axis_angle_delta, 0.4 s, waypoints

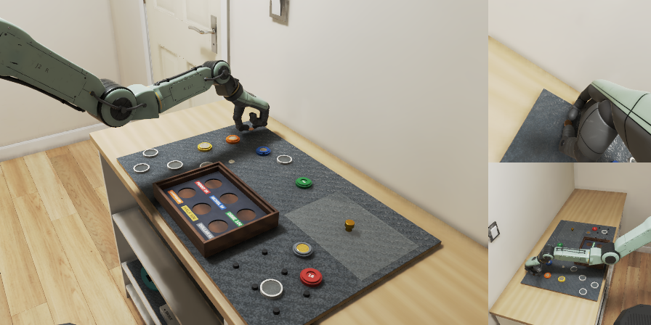R 850 12 21, 4 -1 -100, 95 -30 4, 4, tips 22 38 128, 24 70 131, 8 53 80, -14 49 72. Base. Camera -33 -903 674, 58 62 -52, 74 -67 1

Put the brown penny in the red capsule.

position: -3.2 -8.1 1.7; rotation: 0.03 -0.16 -0.99 1.0; gripper: 0.0; thumb: 0.1 0.5 -0.2; index: 0.1 -0.3 -0.2; middle: 0.0 0.1 -0.2; ring: 0.0 0.1 -0.3
base: 0.0 0.0 0.0
